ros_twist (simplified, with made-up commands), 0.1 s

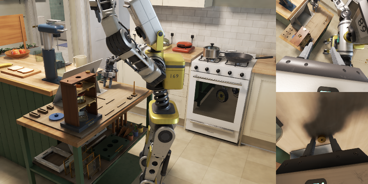R 388 -603 31, 13 23 -97, -87 50 0, 46. L 284 120 656, -7 -57 -82, -99 13 0, 60. Base. Camera 130 1378 804, 0 -92 -38, -100 0 1

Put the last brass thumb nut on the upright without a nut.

right_twist: {linear: {x: 0.001, y: 0.000, z: 0.000}, angular: {x: 0.01, y: 0.08, z: 0.00}}
right_gripper: {position: 0.006}
left_twist: {linear: {x: 0.000, y: 0.000, z: 0.000}, angular: {x: 0.00, y: 0.00, z: 0.00}}
left_gripper: {position: 0.060}
cmd_vel: {linear: {x: 0.000, y: 0.000}, angular: {z: 0.00}}
